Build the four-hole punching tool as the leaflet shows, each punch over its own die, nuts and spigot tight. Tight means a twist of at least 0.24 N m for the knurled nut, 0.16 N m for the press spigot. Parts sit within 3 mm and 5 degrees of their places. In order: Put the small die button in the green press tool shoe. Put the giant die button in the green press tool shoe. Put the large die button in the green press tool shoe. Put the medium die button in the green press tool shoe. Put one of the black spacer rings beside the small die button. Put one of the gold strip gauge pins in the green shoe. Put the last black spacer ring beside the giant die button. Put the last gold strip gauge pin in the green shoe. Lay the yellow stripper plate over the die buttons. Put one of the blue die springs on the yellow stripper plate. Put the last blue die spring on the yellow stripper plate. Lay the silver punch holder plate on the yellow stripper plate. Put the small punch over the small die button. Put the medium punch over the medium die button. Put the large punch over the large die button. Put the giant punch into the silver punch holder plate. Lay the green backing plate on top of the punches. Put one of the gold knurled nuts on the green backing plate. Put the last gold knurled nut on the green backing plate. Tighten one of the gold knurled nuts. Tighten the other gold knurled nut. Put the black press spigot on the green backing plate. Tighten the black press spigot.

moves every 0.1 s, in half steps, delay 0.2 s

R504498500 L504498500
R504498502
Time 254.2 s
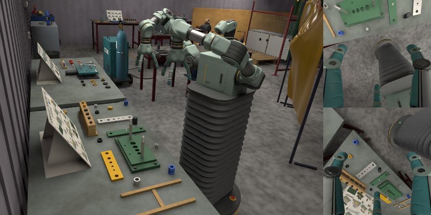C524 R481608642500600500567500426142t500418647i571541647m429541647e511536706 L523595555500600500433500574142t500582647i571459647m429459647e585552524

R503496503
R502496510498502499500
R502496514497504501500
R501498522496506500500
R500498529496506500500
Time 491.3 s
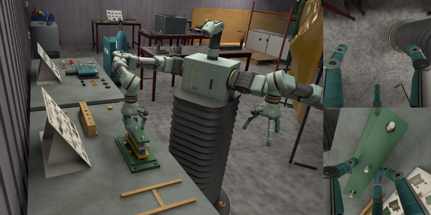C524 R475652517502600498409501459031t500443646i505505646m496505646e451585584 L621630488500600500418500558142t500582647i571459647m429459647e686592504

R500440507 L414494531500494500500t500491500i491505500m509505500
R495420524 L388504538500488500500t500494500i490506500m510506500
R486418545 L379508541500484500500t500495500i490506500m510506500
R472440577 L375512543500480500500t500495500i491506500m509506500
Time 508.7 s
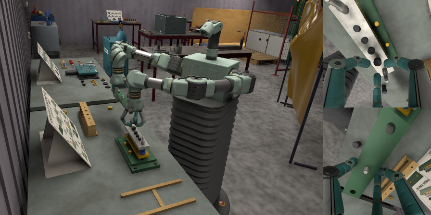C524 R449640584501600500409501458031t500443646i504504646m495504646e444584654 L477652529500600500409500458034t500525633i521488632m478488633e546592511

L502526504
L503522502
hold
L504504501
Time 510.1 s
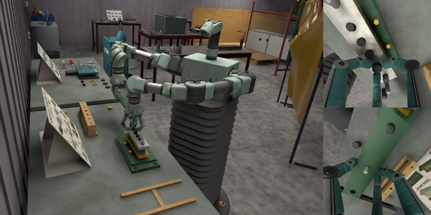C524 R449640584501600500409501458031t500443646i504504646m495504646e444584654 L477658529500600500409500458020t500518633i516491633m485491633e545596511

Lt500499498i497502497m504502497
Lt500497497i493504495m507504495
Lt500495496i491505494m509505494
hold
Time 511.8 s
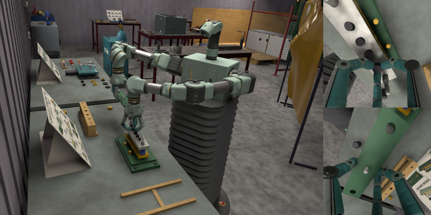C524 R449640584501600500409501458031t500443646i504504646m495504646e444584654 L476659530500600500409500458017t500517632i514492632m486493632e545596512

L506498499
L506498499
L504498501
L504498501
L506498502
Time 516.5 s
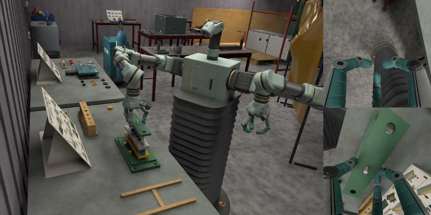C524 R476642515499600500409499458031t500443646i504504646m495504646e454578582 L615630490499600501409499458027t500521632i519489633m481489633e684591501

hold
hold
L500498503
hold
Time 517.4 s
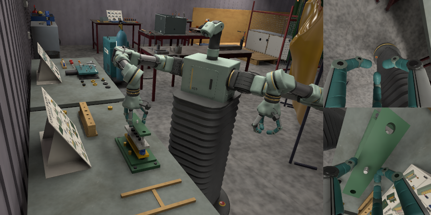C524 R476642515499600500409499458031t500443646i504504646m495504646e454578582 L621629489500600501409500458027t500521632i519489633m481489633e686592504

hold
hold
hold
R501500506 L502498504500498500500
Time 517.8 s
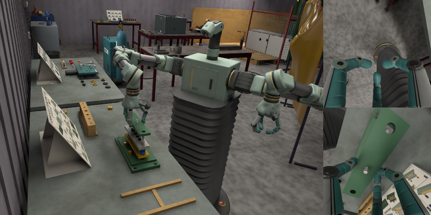C524 R475642516499600500409499458031t500443646i504504646m495504646e454578583 L620629489500600501409500459027t500521632i519489633m481489633e686592503

R502510507
R501522508
R501528508502502497500 L499496504
R498532509
R500534507
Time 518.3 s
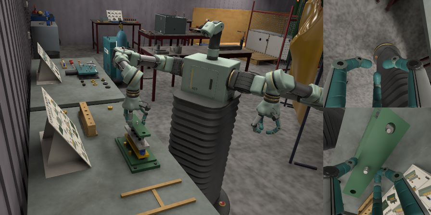C524 R476646516499600500409500458031t500443646i504504646m495504646e453581583 L620629489500600501409500458027t500521632i519489633m481489633e686592503

R498528506
R499520504
hold
hold
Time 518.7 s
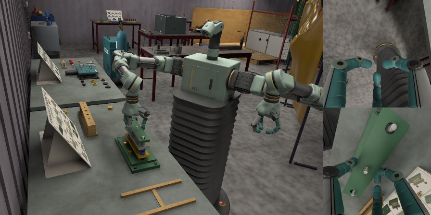C524 R475652516500600501409500458030t500443646i504504646m495504646e452584583 L620629489500600501409500458027t500521632i519489633m481489633e686592503

hold
hold
hold
R501498506500500500500t500529496i472482475m528483476
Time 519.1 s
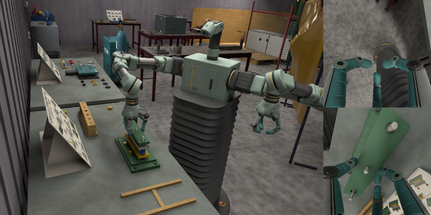C524 R475654516500600501409500459031t500443646i504505647m495505646e452585583 L620629489500600501409500458027t500521632i519489633m481489633e686592503

Rt500510500i489493494m511493494
Rt500499500i501500500m499500500
Rt500498500i501501500m498501500
R501498506t500497500i502501499m498501499
Rt500496500i503501499m497501499
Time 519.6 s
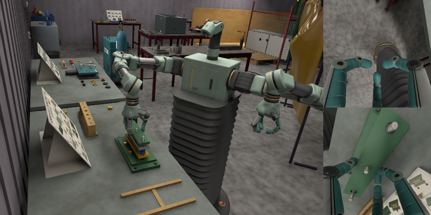C524 R475654516500600500409500459035t500442646i506506648m494506647e452585583 L620629489500600501409500458027t500521632i519489633m481489633e686592503

Rt500490500i519508498m481509499
Rt500484500i537518497m462519497
Rt500482500i547524497m454524497
Rt500490501i535519500m466518500
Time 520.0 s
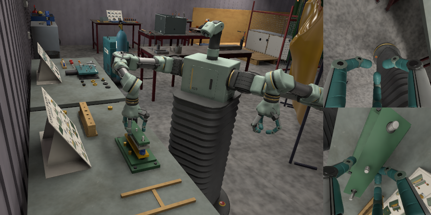C524 R475654517500600501409500459054t500434646i516511646m484511646e452585582 L620629489500600501409500458027t500521632i519489633m481489633e686592503

Rt500494500i518510500m483510500
Rt500497500m495503501
R500496503t500498499
R499486502t500502500
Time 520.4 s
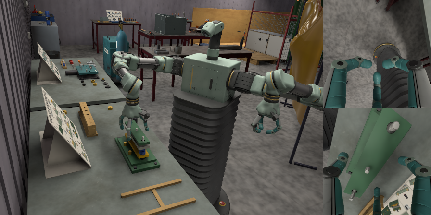C524 R475654517500600501409500459123t500419647i555532646m445532646e452585582 L620629489500600501409500458027t500521632i519489633m481489633e685592503

R498472506t500506500
R488458529t500508500
R477456560500502500500t500508500
R466472592498504499500t500507500
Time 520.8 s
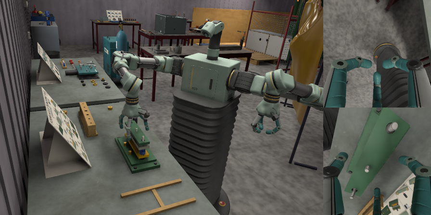C524 R475651517500600501409500458121t500422647i555532646m444532646e452583584 L620629489500600501409500458027t500521632i519489633m481489633e685592503

R460494613498508499500t500506500
R454512623500512500500t500506500
R452518627500514500500t500506500
R449522624500516500500t500504500
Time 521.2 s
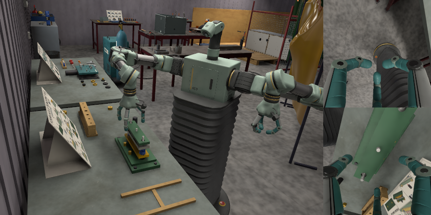C524 R469648533500600500408500461115t500431647i555532646m444532646e445582602 L620629490500600501409500458027t500521632i519489633m481489633e685592503

R447522623500518500500
R447524623502520501500
R449522624502520501500
R450522625501520498500
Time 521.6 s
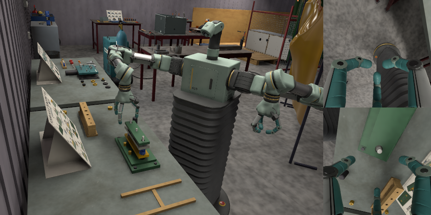C524 R460652554500600499404500471112t500436647i555532646m444532646e440585625 L620629489500600501409500458027t500521632i519489633m481489633e686592503

R452520627501520498500
R452522627500522500500
R451526628502522501500
R452528627502522501500
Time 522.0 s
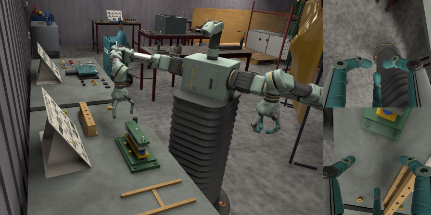C524 R451656577500600500401500483112t500436647i555532646m444532646e442591650 L620629490500600501409500458027t500521632i519489633m481489633e685592503

R453528625500520500500
R457524623500520500500
R459522624500520500500
R459524624502518501500
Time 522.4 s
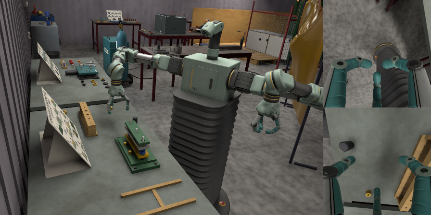C524 R442661599500600499400500496112t500436647i555532646m444532646e450598672 L620629490500600501409500458027t500521632i519489633m481489633e685592503

R458526626502516501500
R456524622502514501500e562528574
R452522619502512501500e559528565
R454524613500510500500
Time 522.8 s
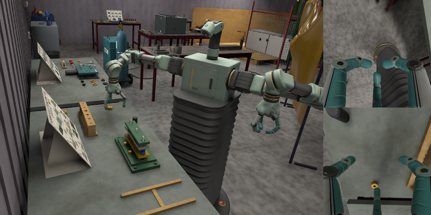C524 R435666621500600499400500507112t500436647i555532646m444532646e462603689 L620629490500600501409500458027t500521632i519489633m481489633e685592503

R460528605500508500500
R472532577
R485534544
R495524516
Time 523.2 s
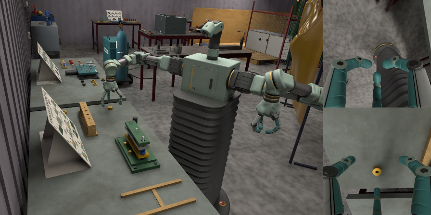C524 R427671641500600499401501513112t500436647i555532646m444532646e470607697 L620629490500600501409500458027t500521632i519489633m481489633e685592503

hold
hold
hold
hold
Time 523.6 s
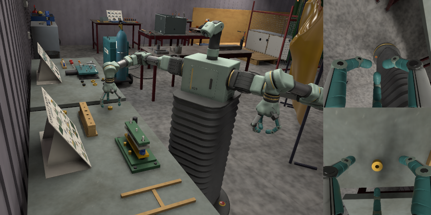C524 R425675644500600499401500514112t500436647i555532646m444532646e471607697 L620629490500600501409500458027t500521632i519489633m481489633e685592503

hold
R503498500
hold
hold
R501498498
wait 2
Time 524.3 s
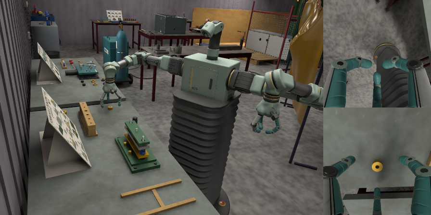C524 R425675644500600500401500514112t500436647i555532646m444532646e471607697 L620629490500600501409500458027t500521632i519489633m481489633e685592503

hold
R502496501500498500500t500507500i491495500m508496500
R503496500500496500500t500511500i488494500m511494500
R503496500500498500500i488494500m511494500
R503498500500502500500t500507500i489494500m510494500
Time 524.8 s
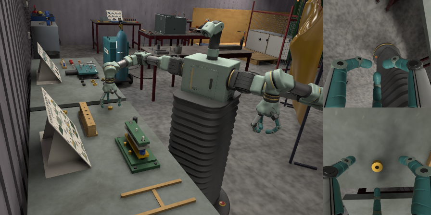C524 R425675644500600500401500513104t500440647i551529646m448530647e471607697 L620629490500600501409500458027t500521632i519489633m481489633e685592503

R502504501t500504500i489494500m510494500e498510496
R502514501502502501500t500505500i490494500m510494500
R501524498t500506500i490494500m510494500
R501532498t500511500i491494500m510494500
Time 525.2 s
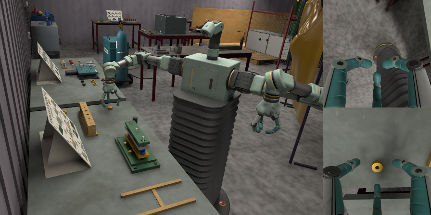C524 R425676644500600500401500514078t500449647i538522646m461523647e471608697 L620629490500600501409500458027t500521632i519489633m481489633e685592503

R503530500t500512500i496498500m504497500
R504524501t500512500i496498500m504497500
R504514501t500503499i496498499m505497499
Rt500512497i482489494m519489494
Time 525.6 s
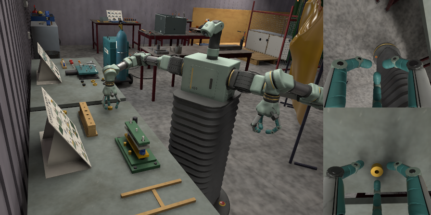C524 R425681643500600500401500514055t500461647i529517646m470517647e470608696 L620629490500600501409500458027t500521632i519489633m481489633e685592503

Rt500503500i498499500m503499500
Rt500514497i488493495m513493495
Rt500498501i509505503m492505502
Rt500501501i501501502m499500502
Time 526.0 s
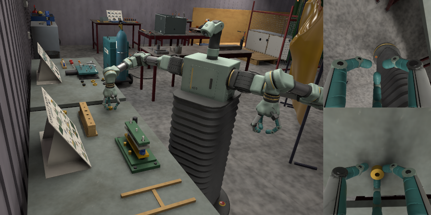C524 R426683643500600500401500514035t500470646i520512644m479512645e470608696 L620629490500600501409500458027t500521632i519489633m481489633e685592503

Rt500497502i504503503m496502503
Rt500507498i491495497m509495497
Rt500502500i499499500m502499500
Rt500503501i498498501m503498501
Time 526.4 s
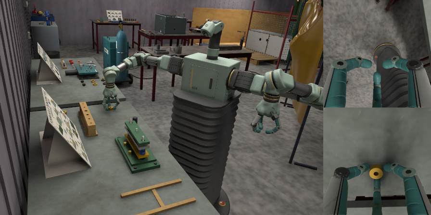C524 R426683643500600500401500514037t500472646i522513646m478513646e470608696 L620629490500600501409500458027t500521632i519489633m481489633e685592503

Rt500500501i500500501m501500500
Rt500509497i488493495m512493495
Rt500517492i479488488m520488488
Rt500516493i481489490m518489490
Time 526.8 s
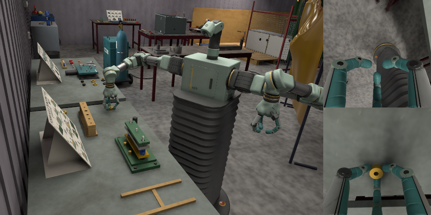C524 R426683643500600500401500514028t500476646i518510646m482510645e470608696 L620629490500600501409500458027t500521632i519489633m481489633e685592503

hold
Rt500512496i486492493m514492493
hold
hold
R502482501t500512495
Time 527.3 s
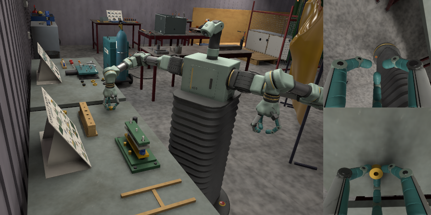C524 R426683643500600500401500514026t500477646i517510645m483510645e470608696 L620629490500600501409500458027t500521632i519489633m481489633e685592503

R505464496
R514442475
R527426450e486488489
R539426425500498500500t500514494i484491491m517490491e470492473
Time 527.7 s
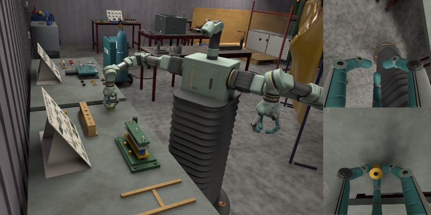C524 R426678642500600500401500514026t500477646i517510645m483510645e470607696 L620629490500600501409500458027t500521632i519489633m481489633e685592503

R548434406500496503500t500516492i482489489m519489489
R552448394499494502500t500517492i480488488m521488488
R554456388499492502500
R554460388499490502500
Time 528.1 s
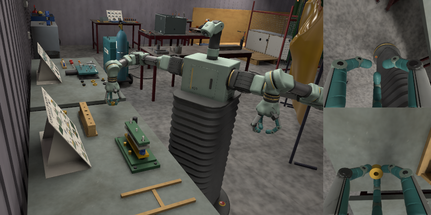C524 R433668629499600500401499512025t500477646i517510645m483510645e466606693 L620629490500600501409500458027t500521632i519489633m481489633e685592503

R557460388499488502500
R554462388499488502500
R551464386499488502500
R550464385499488502500
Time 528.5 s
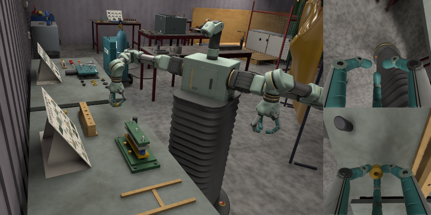C524 R443660606497600500400497505025t500477646i517510645m484510645e453599676 L620629490500600501409500458027t500521632i519489633m481489633e685592503

R551464383499486502500e450452380
R551462383498486503500
R551458383498486503500
R554454383496486502500
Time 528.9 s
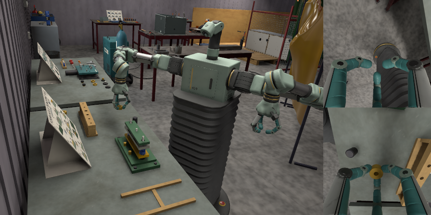C524 R452654585496600499400496497025t500477646i517509645m484510645e443591655 L620629490500600501409500458027t500521632i519489633m481489633e685592503

R555454384498486503500
R555458384498486503500
R555460384499486502500
R555460384499484502500
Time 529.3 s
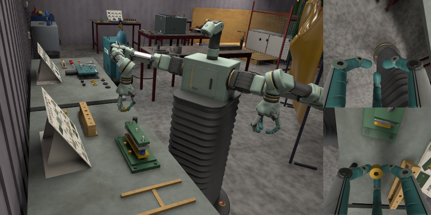C524 R461647564494600498401494489025t500477646i517509645m484509645e440583631 L620629490500600501409500458027t500521632i519489633m481489633e685592503

R557460385499486502500
R560460385498486503500
R561462386498488503500
R560464387498488503500
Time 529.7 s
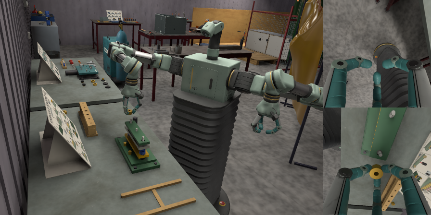C524 R471640542493600497402492480025t500477646i517509645m484509645e444577607 L620629489500600501409500458027t500521632i519489633m481489633e685592503

R557466388498488503500
R556466387498488503500
R555464384499490502500
R555470384499492502500
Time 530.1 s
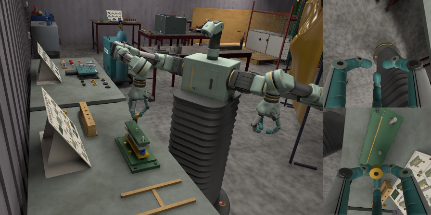C524 R481634521491600496404490473025t500477646i517509645m484509645e454572586 L620629489500600501409500458027t500521632i519489633m481489633e686592503

R550482390499492502500
R536522419
R516560452
R502572481
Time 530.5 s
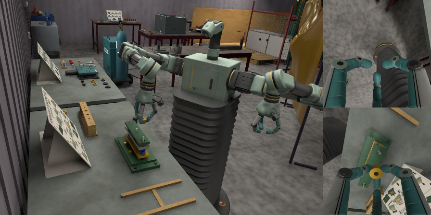C524 R490632501490599496406490468025t500477646i517509645m484509645e467571568 L620629489500600501409500458027t500521632i519489633m481489633e685592503

R497558498497500500500t500517492i479489488m520488488
R498530503
hold
R502500504
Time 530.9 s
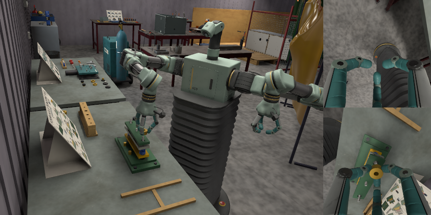C524 R490643499490599496406489468025t500477646i517510645m483509645e467578566 L620629489500600501409500458027t500521632i519489633m481489633e685592503

hold
hold
hold
hold
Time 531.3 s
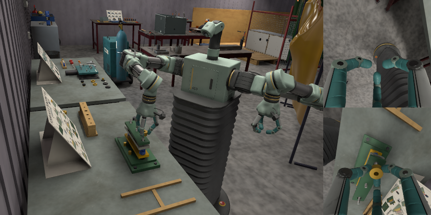C524 R491644499490599495406489468025t500477646i517510645m483509645e467578566 L620629489500600501409500458027t500521632i519489633m481489633e686592503

hold
R499496504
R498496506
hold
hold
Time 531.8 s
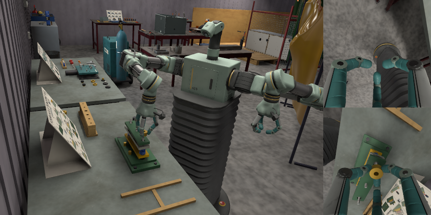C524 R491644499490599495406489468025t500477646i517510645m483509645e467578566 L620629489500600501409500458027t500521632i519489633m481489633e685592503

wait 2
R500500503499500502500
R502504501498500503500
R502506501
R502506501
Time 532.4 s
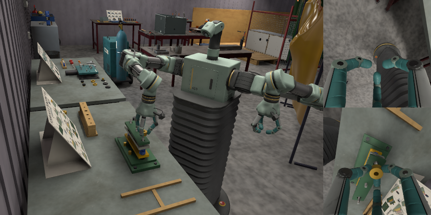C524 R490644499490599495406489468025t500477646i517510645m483509645e467578566 L620629489500600501409500458027t500521632i519489633m481489633e685592503

R499504502
R496502502
R494500501500500497500
R494498501501500496500
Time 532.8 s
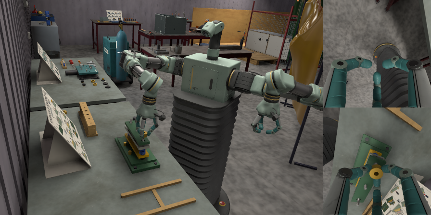C524 R491645499489599495406487468025t500477646i517510645m483509645e467579566 L620629489500600501409500458027t500521632i519489633m481489633e685592503

R494500501503500490500
R494500501506500485500
R494504501508500483500
R496506502506500485500
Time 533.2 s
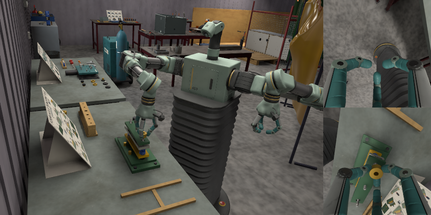C524 R490646498493600496406492468025t500477646i517510645m483509645e466580566 L620629489500600501409500458027t500521632i519489633m481489633e685592503

R498510503504500491500
R498510503
R499512504501500498500
R499510504
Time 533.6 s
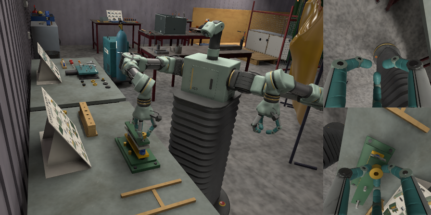C524 R490647498501600500405501468025t500477646i517510645m483509645e466583565 L620629489500600501409500458027t500521632i519489633m481489633e685592503

R499508504
R499504504
R498502503
hold
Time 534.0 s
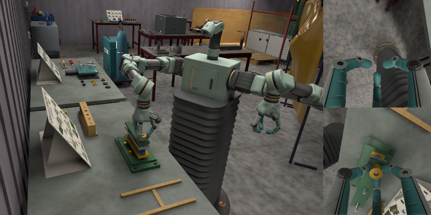C524 R490649498502600500405502468025t500477646i517509645m483509645e466584565 L620629489500600501409500458027t500521632i519489633m481489633e685592503

hold
hold
R499500504500550500500
R498498506500600500500
R498498506500634500500
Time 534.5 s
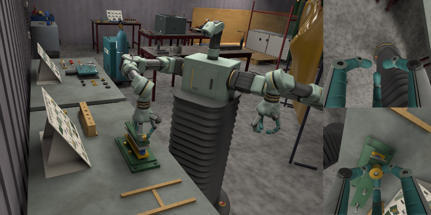C524 R490650498501600500403501474025t500477646i517509645m483509645e466584565 L620629489500600501409500458027t500521632i519489633m481489633e685592503

R498498506500644500500
R500498507499646502500e496528499
R500498507499646502500
R500498507500646500500
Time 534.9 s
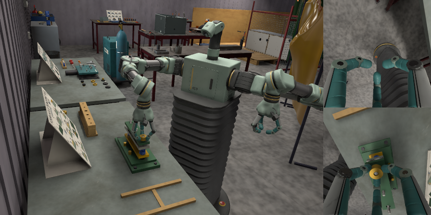C524 R490649499501600499416501555025t500477646i517509645m483509645e465587566 L620629489500600501409500458027t500521632i519489633m481489633e685592503

R501498506500646500500
R502498504500646500500
R502498504500646500500
R500498503500646500500
